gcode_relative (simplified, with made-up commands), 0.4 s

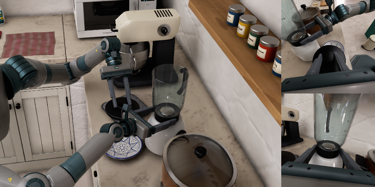R 561 519 165, 29 94 -16, 96 -29 0, 98. L 372 499 152, 56 -45 -69, -62 -78 0, 51. Camera 1136 -561 1129, -44 69 -58, 83 55 2

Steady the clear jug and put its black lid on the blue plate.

T1 G91 G1 X0.0 Y0.0 Z0.0 A0.0 B0.0 C0.0 S92.6
T2 G91 G1 X38.0 Y-52.2 Z-41.3 A0.0 B0.1 C-0.7 S40.7
